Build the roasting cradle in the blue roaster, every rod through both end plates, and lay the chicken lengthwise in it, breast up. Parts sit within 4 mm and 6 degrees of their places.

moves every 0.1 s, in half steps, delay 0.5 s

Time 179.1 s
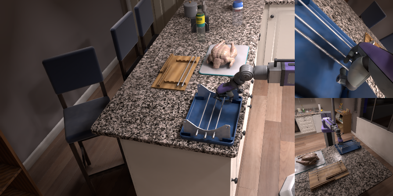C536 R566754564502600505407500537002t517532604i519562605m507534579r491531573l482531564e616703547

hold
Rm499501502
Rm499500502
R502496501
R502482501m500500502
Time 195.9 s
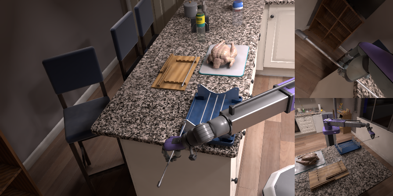C536 R486739460481598510407479532002t515538622i523556621m506555623r492529569l483531561e545696461

hold
hold
R511498517500498500500
R520500535501498498500
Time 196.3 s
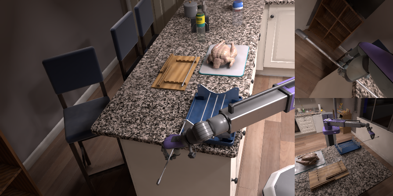C536 R486739462481598510407479532002t515538622i523556621m506555623r492529569l483531561e546696462

R531502557503498499500
R535502568504498497500
R540504579509498496500
R538504587512498495500
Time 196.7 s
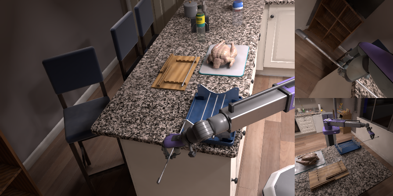C536 R486739463481598510407479532002t515538622i523556621m506555623r492529569l483531561e546696463

R538504587514500494500
R536502588517500493500
R537502586517500493500
R536504588517500493500t499506498i500498500m500496498
